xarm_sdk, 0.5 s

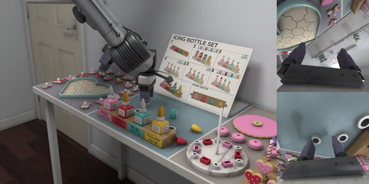R 327 14 56, 0 0 -100, -23 -97 0, 52. L 113 180 140, -50 -59 -64, 18 -79 59, 94. Base. Camera 363 -1196 570, -6 92 -38, 100 6 0
right.set_servo_cartesian([327.0, 14.2, 55.5, 180.0, -0.1, -13.5])
right.set_gripper_position(470)
left.set_servo_cartesian([113.5, 180.5, 139.7, 137.4, 30.1, -11.6])
left.set_gripper_position(850)
base.move(0.0, 0.0, 0.0)

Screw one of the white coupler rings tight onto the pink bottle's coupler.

right.set_servo_cartesian([320.6, 43.4, 41.5, 179.8, -0.2, -6.2])
left.set_servo_cartesian([113.6, 180.1, 139.7, 137.3, 30.1, -11.6])
base.move(-0.1, 0.1, 0.0)
